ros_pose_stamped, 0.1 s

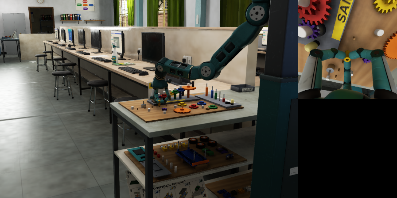R 563 250 803, 0 0 -100, -99 12 0, 11, tips 0 -14 135, 11 7 135, -12 7 135. Base. Camera -960 968 1241, 89 -38 -24, -40 -92 0
pose: {position: {x: 0.5629, y: 0.2497, z: 0.8034}, orientation: {x: -0.664, y: 0.748, z: 0.000, w: 0.003}}
gripper: {position: 0.0108}
thumb: {thumb_x: 0.0000, thumb_y: -0.0138, thumb_z: 0.1352}
index: {index_x: 0.0115, index_y: 0.0066, index_z: 0.1353}
middle: {middle_x: -0.0122, middle_y: 0.0070, middle_z: 0.1355}
base: {forward: 0.0000, left: 0.0000, turn_left: 0.000}

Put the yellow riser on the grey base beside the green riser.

pose: {position: {x: 0.5619, y: 0.2472, z: 0.8307}, orientation: {x: -0.662, y: 0.750, z: 0.000, w: 0.000}}
gripper: {position: 0.0000}
thumb: {thumb_x: 0.0000, thumb_y: -0.0079, thumb_z: 0.1316}
index: {index_x: 0.0035, index_y: 0.0019, index_z: 0.1291}
middle: {middle_x: -0.0031, middle_y: 0.0018, middle_z: 0.1293}
